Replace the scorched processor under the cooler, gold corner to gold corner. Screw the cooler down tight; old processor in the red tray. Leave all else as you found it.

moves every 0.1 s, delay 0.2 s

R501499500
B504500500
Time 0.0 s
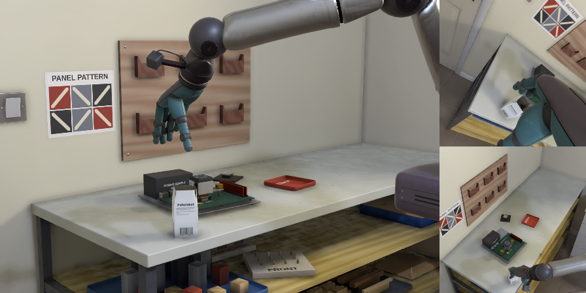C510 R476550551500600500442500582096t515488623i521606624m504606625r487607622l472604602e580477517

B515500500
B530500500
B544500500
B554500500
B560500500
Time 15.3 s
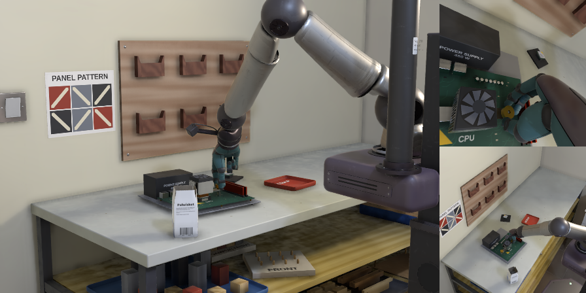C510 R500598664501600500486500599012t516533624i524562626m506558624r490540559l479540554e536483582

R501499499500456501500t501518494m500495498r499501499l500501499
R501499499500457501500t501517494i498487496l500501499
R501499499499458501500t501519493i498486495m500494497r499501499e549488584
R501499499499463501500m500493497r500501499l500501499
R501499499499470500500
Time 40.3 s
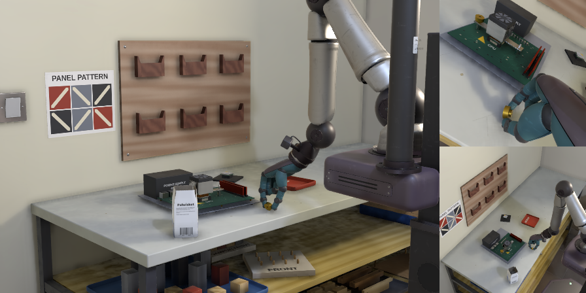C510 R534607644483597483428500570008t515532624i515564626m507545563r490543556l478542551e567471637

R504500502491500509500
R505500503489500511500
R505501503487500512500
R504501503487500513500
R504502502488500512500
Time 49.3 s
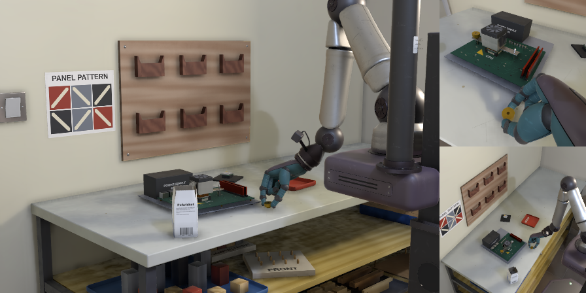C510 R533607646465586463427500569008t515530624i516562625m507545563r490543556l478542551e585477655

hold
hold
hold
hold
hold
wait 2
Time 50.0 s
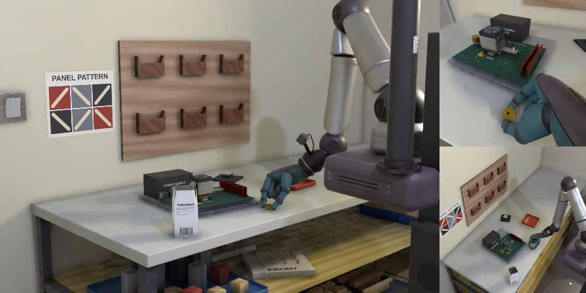C510 R533608646461582459427500569008t515530624i516562625m507545563r490543556l478542551e588482659

R501500499t501505499i501494498
Rt500501500i500499500
Rt500499500i500502500
Rt500497500i500504500
Rt500493500i500507500m500500501r500499501l500500501
Rt500490500i500509500m500499505r500498504l500499504
Rt499490500m500498507l501497504
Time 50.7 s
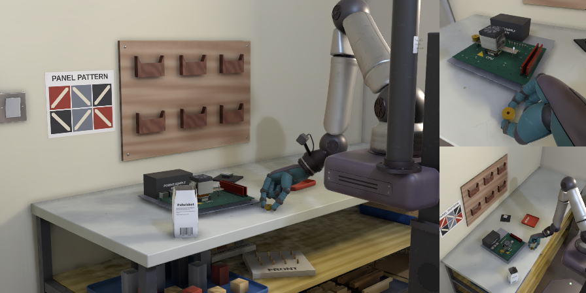C510 R533608646461582459427500569011t516529624i516564626m507545563r490543556l478542551e588482659

Rt499492500i499503500m499499507r500499506l500499504
Rt499494500m499500506
Rr500500504l500500502
R500498500t499498500
R500493500t499500500i500499499m500500502r500499503l501499504
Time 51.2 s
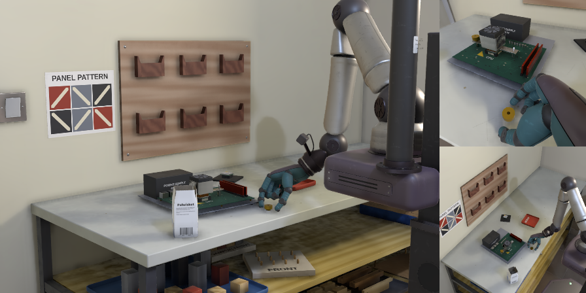C510 R533608646461582459427500569026t515517624i515573626m506543572r490541563l478540556e588482659

R500486499501499499500t500506500i501494499m500501500r500499501l501500502
R498479497506499495500t501508500i501494499m500500497r500500498l501500499
R496475496511498490500t501501500i500501500m500500501r500500501l500500501
R494476494515498486500t500501500m500500502
R494478493517498484500r500500502l500500502
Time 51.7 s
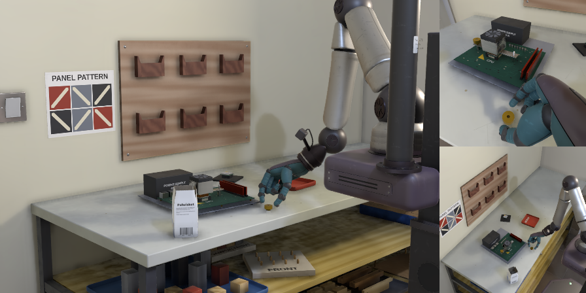C510 R533604646463584461427500568020t515521624i516568625m506543572r490540564l479539558e588478656

R494480493518498484500
R494481493517497485500
R494483494516497487500
R496486494512498490500
R498491496508499493500
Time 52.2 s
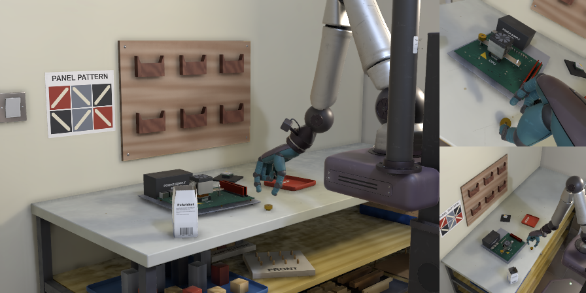C510 R531597644481596479425500566022t515521624i515572625m506544574r490540566l479539560e580462633

hold
hold
hold
hold
hold
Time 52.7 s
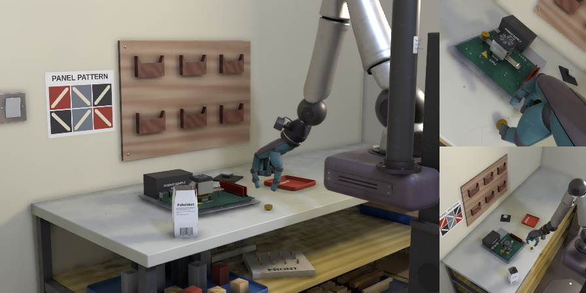C510 R530594643491599489424500565022t515521624i515572625m506544574r490540566l479539560e576458620

Rt500499501i500502501m500500502
Rt500490502i500513502m499501514
Rt500482502i504521502m498518538
Rt500474499i505522500m498549547
Rt501480498i505516499m500558534
Rt500485497i505511498m502545512
Rt500492498i504508498m502520501
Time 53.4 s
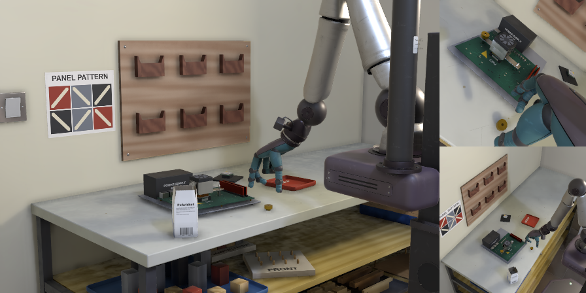C510 R530594643491599489424500565070t515499626i519595627m504573621r490540566l479539560e576458620

Rm501507499
Rt500502501i501499500m500498500
R499496500t500512501i500489501m500489500
R496492500501499500500i500487501m500488500
R485486500502497499500t500512501i500489500m500489500
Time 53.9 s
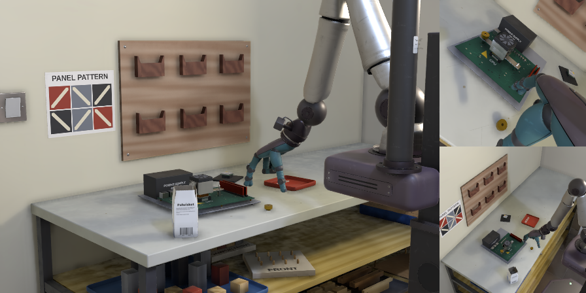C510 R530594643491599489424500565096t515490624i524603625m506603625r490540566l479539560e576458620

R472481500503494499500t500507500i500490499m500488499
R457478500503491498500i500490500m500488500
R447477500504489497500t500502498i500489500m500488500
R440478501505488496500t500508499i500488500m500488500
R436480500506488496500t500511500i500490500m500493500
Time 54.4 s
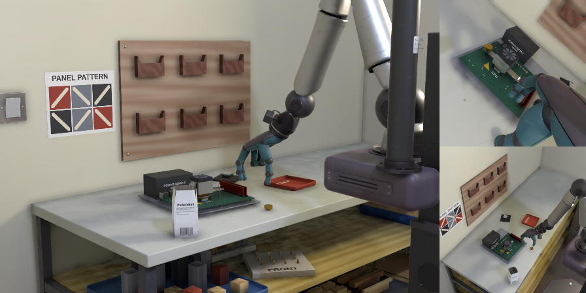C510 R523589644493599491420500561066t515504625i524585625m506585625r490540566l479539560e578456616

R434486500506488497500t500512500i500495500m500495500
R434491500507487497500t500511500i500497500m500497500
R434496500507487497500t500502500i500497500
R434500501507487498500t499500500i500499500
R442510500506489498500t500501500i500499500
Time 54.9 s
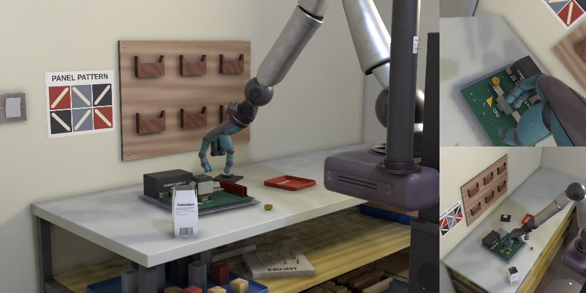C510 R495582644500600499411500545038t515519624i524572626m506572625r490540566l479539560e570459613

R455522500505491499500t500507499i500497499m500497499r500500498l500500499
R471527500503494500500t500501500i500500499m501500500r499500500l501500500
R485525500t500504500i500499500m500498500r500500499
R495516500t500500501i500502501m500501501r500500501l500500501
R499508500t500501500
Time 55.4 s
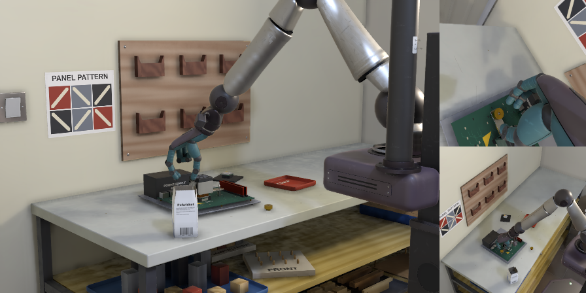C510 R475588645503600506405501532034t515521624i524570625m506571625r490540565l479539559e555468614

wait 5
R502499500
hold
hold
hold
R502501500
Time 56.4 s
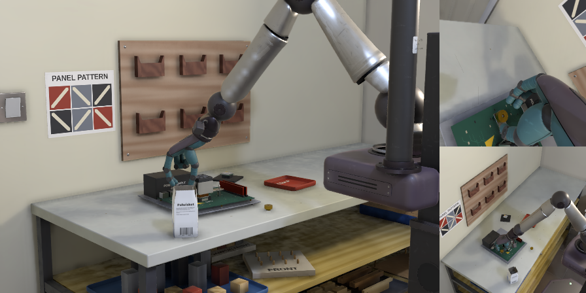C510 R474592645502600506405500532034t515522624i524571626m506571626r490540566l478539560e551471615

R502505500
R502511500
R502515499
R502515499
R502512499
hold
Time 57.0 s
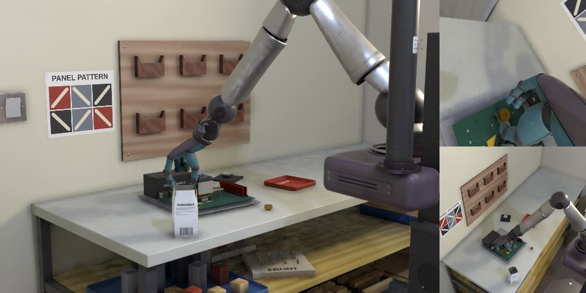C510 R474594645502600506405500532034t515522624i524571626m506571626r490540566l478539560e549472615

hold
hold
hold
R496498502
R491497504
R490497509
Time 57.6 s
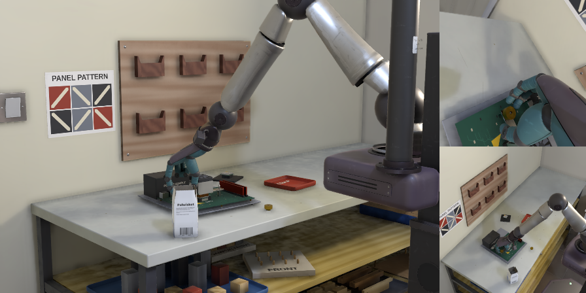C510 R474598645502600506405500532034t515522624i524571626m506571626r490540566l478539560e547474615

R492498513
R492498515
R489498514
R485499508t499505500
R482499500t500507500
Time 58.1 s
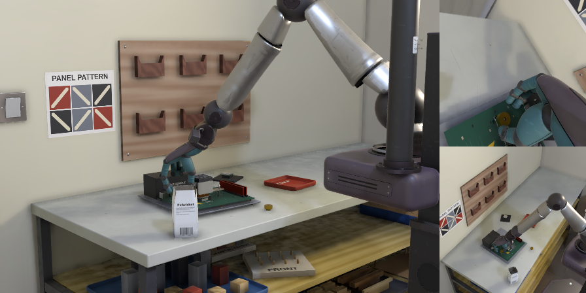C510 R471597648502600506405500532038t516518625i524571626m506571626r490540566l478539560e547475618

R484498491t502508500
R489498484t504508499
R497499480500500500500t506506499
R505499479t508502500
R513499484t507497501
